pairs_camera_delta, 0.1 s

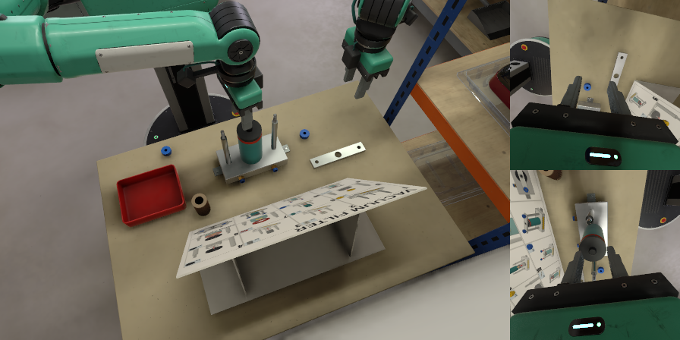R -28 -117 677, 3 46 89, -45 -79 42, 40. L 231 -198 731, 3 45 89, 34 83 -43, 44. Base. Camera 745, -3 -45 -89

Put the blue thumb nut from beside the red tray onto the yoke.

R: position x=-36 y=-10 z=-10 rotation rx=-0.4 ry=-7.8 rz=-15.1 | L: position x=-5 y=+48 z=+18 rotation rx=-0.4 ry=+0.0 rz=-0.5 | base forward=+0 left=+0 turn_left=+0.0
